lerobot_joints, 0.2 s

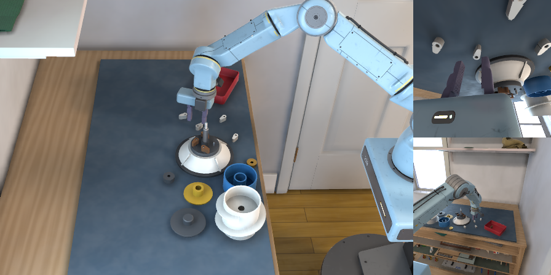R joints 35 60 29 75 -41 61 -91, 659 -190 51, 3 10 -99, -95 31 0, 33. Torso joints 530. Base. Camera 732 1052 1158, -5 -72 -69, -100 4 4
{"j1.pos": 34.9, "j2.pos": 59.5, "j3.pos": 29.4, "j4.pos": 74.9, "j5.pos": -40.8, "j6.pos": 60.6, "j7.pos": -91.4, "grip.pos": 46, "t1.pos": 529.8, "forward.pos": 0.0, "left.pos": 0.0, "turn_left.pos": 0.0}

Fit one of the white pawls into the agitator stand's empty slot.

{"j1.pos": 33.7, "j2.pos": 59.2, "j3.pos": 29.4, "j4.pos": 75.3, "j5.pos": -48.1, "j6.pos": 62.4, "j7.pos": -107.1, "grip.pos": 46, "t1.pos": 529.9, "forward.pos": -0.1, "left.pos": 0.0, "turn_left.pos": 0.0}
